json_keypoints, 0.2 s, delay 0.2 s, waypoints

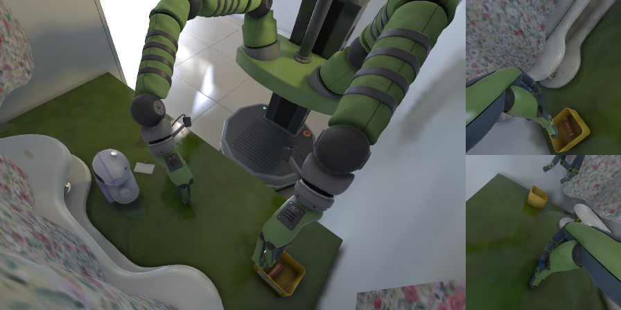R 792 59 23, 4 9 -100, 33 94 10, 25, tips 16 12 147, 15 68 144, 7 35 76. L 799 343 147, 7 26 -96, -98 21 -1, 35, tips 16 -5 146, 15 -76 144, 6 -34 80. Camera 975 293 644, -50 -28 -82, -61 78 11
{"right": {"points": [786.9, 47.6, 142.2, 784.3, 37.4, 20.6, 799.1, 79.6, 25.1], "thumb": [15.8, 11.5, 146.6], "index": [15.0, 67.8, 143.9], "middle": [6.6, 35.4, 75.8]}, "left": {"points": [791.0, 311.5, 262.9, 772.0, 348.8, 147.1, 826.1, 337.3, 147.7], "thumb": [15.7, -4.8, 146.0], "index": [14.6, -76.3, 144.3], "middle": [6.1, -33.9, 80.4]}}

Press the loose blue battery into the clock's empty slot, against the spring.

{"right": {"points": [788.2, 47.0, 169.0, 787.2, 43.9, 48.0, 797.7, 73.0, 51.2], "thumb": [15.0, 21.3, 147.6], "index": [15.4, 57.6, 141.4], "middle": [7.0, 35.6, 68.9]}, "left": {"points": [791.1, 311.3, 263.0, 772.3, 348.6, 147.2, 825.9, 337.1, 147.8], "thumb": [14.6, -5.8, 145.8], "index": [14.6, -76.4, 144.2], "middle": [6.2, -33.7, 81.3]}}
